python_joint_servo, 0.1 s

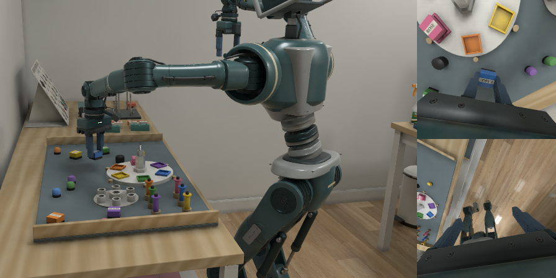R joints 138 42 -107 106 -53 97 -120, 379 -174 389, 0 0 -100, 0 -100 0, 110. L joints 91 58 -108 78 -86 73 21, 510 402 79, 0 0 -100, -2 100 0, 31. Torso joints 399. Base. Camera -640 1410 557, 55 -79 -27, -82 -58 4
right.servo_j([2.403, 0.737, -1.870, 1.843, -0.920, 1.690, -2.090])
right.gripper.move(0.110)
left.servo_j([1.587, 1.007, -1.880, 1.367, -1.504, 1.281, 0.366])
left.gripper.move(0.031)
torso.move(0.399)
base.move(0.000, 0.000, 0.000)

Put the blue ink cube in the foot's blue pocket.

left.servo_j([1.663, 1.099, -1.870, 1.565, -1.524, 1.363, 0.514])
left.gripper.move(0.022)
